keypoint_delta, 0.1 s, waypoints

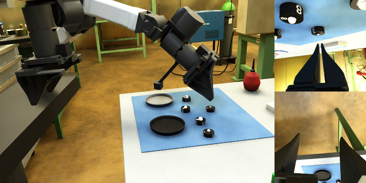R -242 198 538, 5 100 -1, 13 0 99, 75. L 177 271 621, 68 66 -33, 44 0 90, 4. Camera 312, -3 36 93, 100 7 0

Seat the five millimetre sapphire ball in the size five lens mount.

R500500500501500500501499500 L500515499499500495503500504
